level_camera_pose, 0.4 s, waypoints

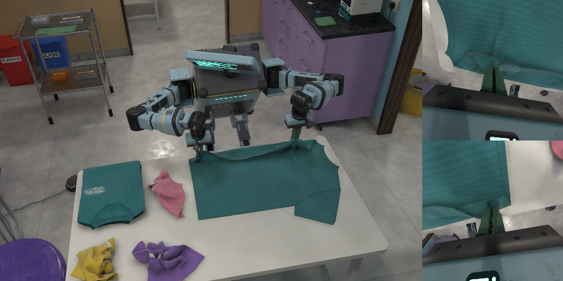R -115 1294 1421, -2 99 14, -99 0 -15, 5. L 337 1239 1453, 0 100 6, -99 1 -16, 4. Base. Camera 2172, -3 65 76, 100 5 0
R471823605498599514401500485005 L584810613500600506401501484004 B500500500

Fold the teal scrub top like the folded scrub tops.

R470824612498599514401500484007 L583809620500600506401501484000 B528500500
